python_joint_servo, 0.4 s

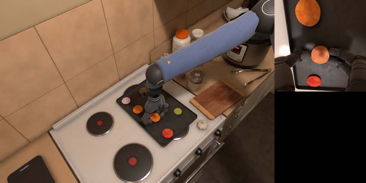R joints 115 27 -127 100 -62 18 -106, 793 -152 921, 0 1 -100, -5 -100 -1, 48, tips 0 -37 161, 15 33 160, -15 33 160. Torso joints 653. Base. Camera 371 253 1836, 52 -39 -76, -68 -73 -10
arm.servo_j([2.011, 0.476, -2.209, 1.753, -1.075, 0.306, -1.858])
arm.gripper.move(0.048)
arm.move_thumb(0.000, -0.037, 0.161)
arm.move_index(0.015, 0.033, 0.160)
arm.move_middle(-0.015, 0.033, 0.160)
torso.move(0.653)
base.move(0.000, 0.000, 0.000)

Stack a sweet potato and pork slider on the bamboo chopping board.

arm.servo_j([2.022, 0.475, -2.207, 1.755, -1.086, 0.314, -1.857])
arm.gripper.move(0.033)
arm.move_thumb(0.000, -0.032, 0.159)
arm.move_index(0.015, 0.030, 0.159)
arm.move_middle(-0.015, 0.030, 0.159)
